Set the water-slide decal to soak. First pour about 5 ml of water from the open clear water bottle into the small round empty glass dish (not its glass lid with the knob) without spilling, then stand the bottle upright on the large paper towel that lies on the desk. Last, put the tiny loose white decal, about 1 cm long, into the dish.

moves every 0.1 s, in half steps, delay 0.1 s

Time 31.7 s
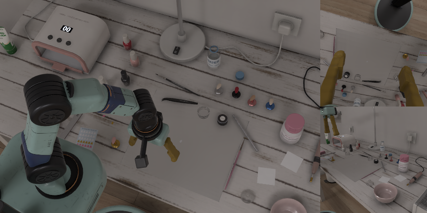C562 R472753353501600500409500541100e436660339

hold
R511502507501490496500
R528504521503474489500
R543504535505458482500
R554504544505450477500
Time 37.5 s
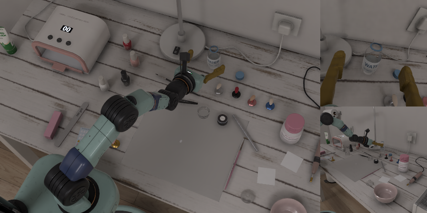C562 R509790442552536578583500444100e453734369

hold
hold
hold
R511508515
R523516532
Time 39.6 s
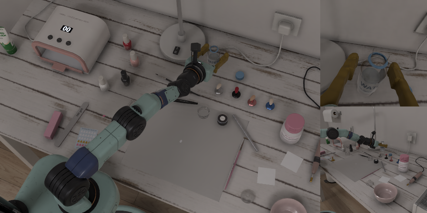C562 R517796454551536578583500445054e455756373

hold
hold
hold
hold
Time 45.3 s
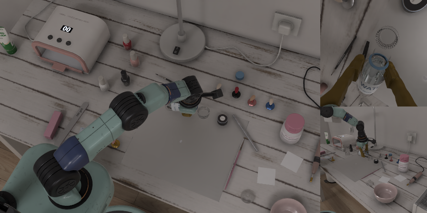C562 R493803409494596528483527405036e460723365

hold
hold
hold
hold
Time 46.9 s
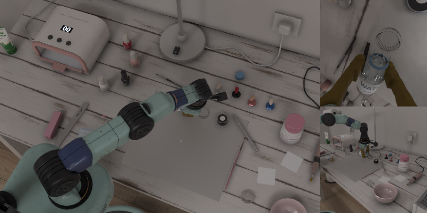C562 R493805410483594531480528406036e463735363

R500500500501500502500
hold
hold
hold
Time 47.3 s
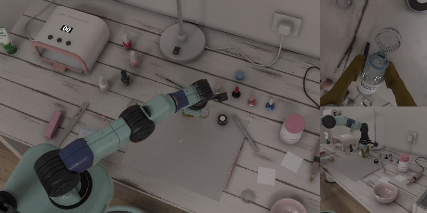C562 R493805410482593532480528406036e463738363

hold
hold
hold
hold
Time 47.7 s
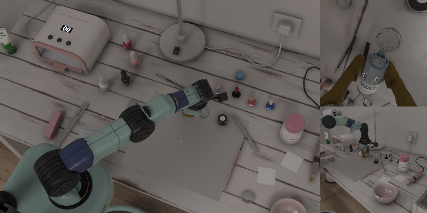C562 R493805410482593532480528406036e463738363

hold
hold
hold
hold
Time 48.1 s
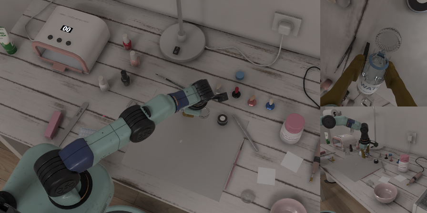C562 R493805410482593532480528406036e463737363

hold
hold
hold
hold
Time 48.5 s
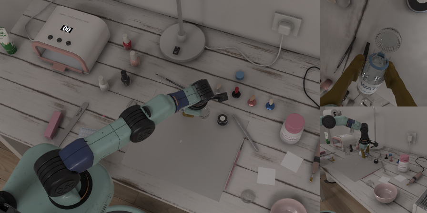C562 R493805410482593532480528406036e463737363

hold
R500500500499500498500
R500498500499500496500
R500496500498500494500
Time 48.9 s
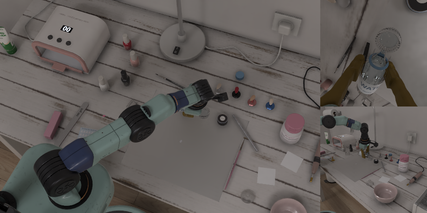C562 R493805410483593531480528406036e463737363

R502494499498500492500
R501494497497500490500
R499494498497500490500
R500494500497500490500
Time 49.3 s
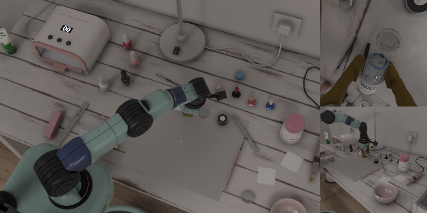C562 R493804410488595530481528406036e462730364

R500494500498500492500
R500496500498500494500
hold
hold
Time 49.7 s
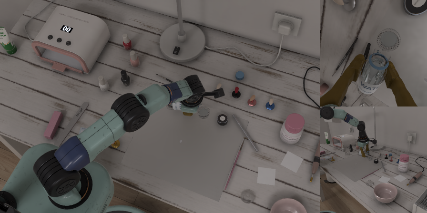C562 R493803409493596528483527405036e461725365

hold
hold
hold
hold
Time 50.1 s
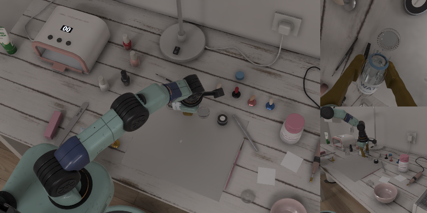C562 R493803410494596528483527405036e460725365

hold
hold
hold
hold
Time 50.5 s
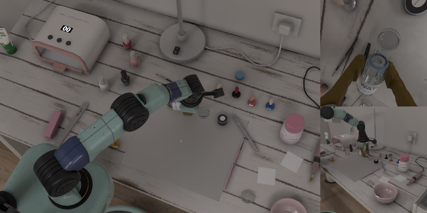C562 R493803410494596528483527405036e460725365

R499500498501500502500
R499502498502500506500
R500504500502500508500
R500504500502500508500
